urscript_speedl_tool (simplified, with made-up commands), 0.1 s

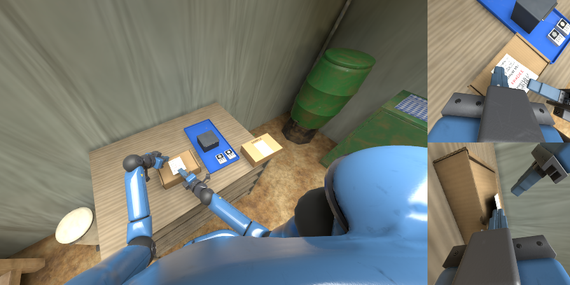R -185 734 369, -69 20 69, -10 -98 18, 0. L -268 693 424, 30 77 57, 88 0 -47, 0. Base. Head -17 52. Camera 1631, 0 79 62, 100 0 0

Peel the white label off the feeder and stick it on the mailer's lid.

right: speedl(in_tool([0.000, 0.000, 0.000, 0.00, 0.00, 0.00]), a=5)
right: rq_move(255)
left: speedl(in_tool([0.019, 0.057, 0.132, 0.00, 0.00, 0.00]), a=5)
left: rq_move(255)
set_base([0.000, 0.000, 0.00])
set_head([0.00, 0.00])
